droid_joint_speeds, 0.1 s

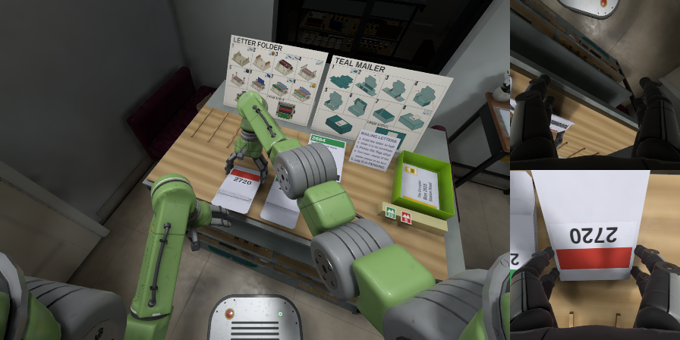R joints -20 45 38 1 53 -121 -10, 557 33 43, -31 10 -95, 31 95 0, 115, tips 19 -67 147, 18 64 146, -18 65 146, -18 -66 146. L joints -9 -58 75 99 50 -135 -18, 351 158 74, 16 -2 -99, -21 98 -5, 126, tips 18 74 147, 18 -74 147, -18 -74 147, -18 74 147. Torso joints 725. Base. Head 0 55. Camera 106 1 711, 57 0 -82, 0 -100 0

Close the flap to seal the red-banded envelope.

[0.00, 0.02, -0.04, 0.01, 0.00, 0.01, -0.01, 0.20, 0.000, 0.000, 0.000, 0.000, 0.000, 0.000, 0.000, 0.000, 0.000, 0.000, 0.000, 0.000, 0.00, 0.04, 0.27, -0.19, 0.14, -0.16, 0.13, 0.00, 0.000, 0.000, 0.000, 0.000, 0.000, 0.000, 0.000, 0.000, 0.000, 0.000, 0.000, 0.000, 0.000, 0.000, 0.000, 0.00, 0.00, 0.00]
